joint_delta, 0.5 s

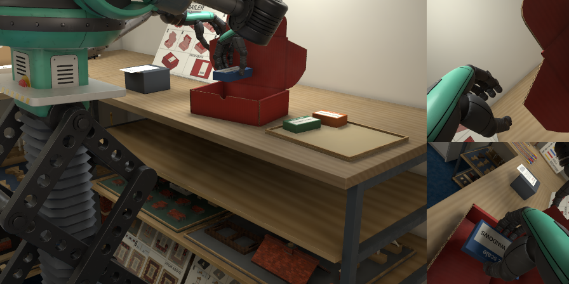R joints 70 13 -65 64 93 -77 -60, 517 44 945, -1 -1 -100, -21 98 -1, 52, tips 15 13 124, 21 80 125, 4 80 125, -13 80 121, -27 77 109. L joints 24 23 -5 100 35 -50 -9, 628 227 993, 48 -15 -86, -83 25 -51, 43, tips 15 -18 125, 21 -76 125, 4 -76 125, -13 -77 122, -28 -79 109. Torso joints 305. Base. Camera -433 -971 1205, 62 71 -32, 75 -66 -1

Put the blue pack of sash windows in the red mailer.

R499485497499490511512485t501524496i500488499m501492499r500497500l500500500 L500501501499502501499501t500500500i500500500m500500500r500500500l500500500 B500500500
